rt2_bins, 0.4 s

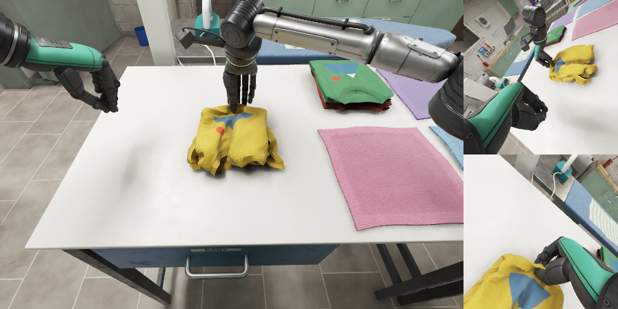R 596 -5 934, -22 -1 -97, 97 0 -22, 2, tips 15 38 124, 21 56 126, 5 55 126, -12 54 121, -27 54 109. L 479 232 1024, 6 -5 -100, -69 72 -8, 0, tips 14 -43 123, 22 -52 126, 4 -50 125, -13 -51 121, -28 -53 109. Base. Head 0 42. Camera 141 0 1282, 65 0 -76, 0 -100 0

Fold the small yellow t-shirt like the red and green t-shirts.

0 129 128 134 128 117 130 208 128 123 128 128 133 128 128 132 128 128 135 128 128 133 128 128 128 128 128 128 128 255 128 128 128 128 128 128 128 128 128 128 128 128 128 128 128 128 128 128 128 128
